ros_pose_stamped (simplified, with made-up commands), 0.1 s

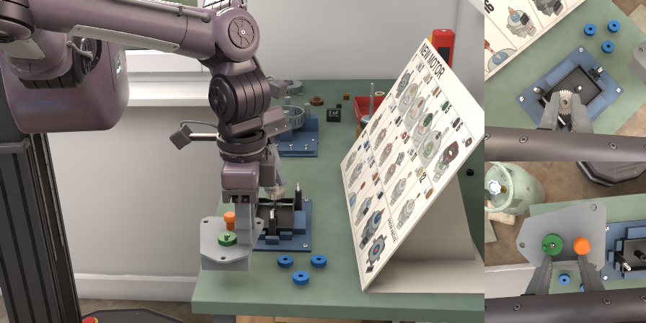R 366 -406 87, 0 0 -100, 13 99 0, 35. L 418 -235 76, 29 -38 -88, -80 -61 0, 15. Base. Camera 363 -1192 571, 0 90 -43, 100 -2 -4
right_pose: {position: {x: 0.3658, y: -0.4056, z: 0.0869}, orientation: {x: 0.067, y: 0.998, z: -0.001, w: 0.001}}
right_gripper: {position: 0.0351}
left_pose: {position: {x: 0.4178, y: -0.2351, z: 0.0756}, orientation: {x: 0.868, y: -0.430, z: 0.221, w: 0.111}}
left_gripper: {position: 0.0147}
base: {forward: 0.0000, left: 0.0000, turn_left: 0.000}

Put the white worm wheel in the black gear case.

right_pose: {position: {x: 0.3659, y: -0.4054, z: 0.0873}, orientation: {x: 0.067, y: 0.998, z: 0.000, w: 0.001}}
right_gripper: {position: 0.0000}
left_pose: {position: {x: 0.4176, y: -0.2336, z: 0.0718}, orientation: {x: 0.868, y: -0.430, z: 0.221, w: 0.111}}
left_gripper: {position: 0.0000}
base: {forward: -0.0001, left: 0.0001, turn_left: 0.000}
